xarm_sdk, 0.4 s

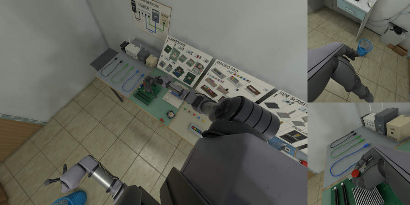R 543 -395 80, 41 70 -58, 79 -59 -15, 7, tips 14 32 124, 22 62 125, 5 45 63, -12 42 56, -28 39 51. L 500 404 166, 75 17 -65, 52 -75 41, 96, tips 15 12 123, 26 -105 124, 5 -106 125, -16 -106 122, -40 -102 103. Base. Camera 193 -45 875, 21 -29 -93, -81 -59 0
right.set_servo_cartesian([543.0, -394.8, 79.6, -165.2, -53.3, 41.2])
right.set_gripper_position(61)
right.move_thumb(14.1, 31.5, 124.0)
right.move_index(21.8, 61.9, 125.3)
right.move_middle(5.0, 45.0, 63.2)
right.move_ring(-11.7, 42.0, 55.7)
right.move_little(-27.6, 39.5, 50.8)
left.set_servo_cartesian([500.4, 403.9, 165.9, 147.8, -40.3, 57.0])
left.set_gripper_position(850)
left.move_thumb(15.0, 12.0, 123.1)
left.move_index(25.9, -105.4, 124.4)
left.move_middle(5.0, -106.2, 125.3)
left.move_ring(-16.1, -106.3, 121.7)
left.move_little(-39.7, -102.0, 103.2)
base.move(0.0, 0.0, 0.0)

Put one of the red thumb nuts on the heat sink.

right.set_servo_cartesian([542.3, -395.1, 70.2, -164.3, -52.9, 40.5])
right.set_gripper_position(0)
right.move_thumb(18.1, 45.5, 120.0)
right.move_index(20.8, 47.9, 120.3)
right.move_middle(5.0, 45.0, 63.1)
right.move_ring(-11.7, 43.0, 55.7)
right.move_little(-27.6, 40.5, 50.8)
left.set_servo_cartesian([500.5, 403.9, 166.0, 147.8, -40.3, 57.0])
base.move(-0.1, -0.1, 0.0)
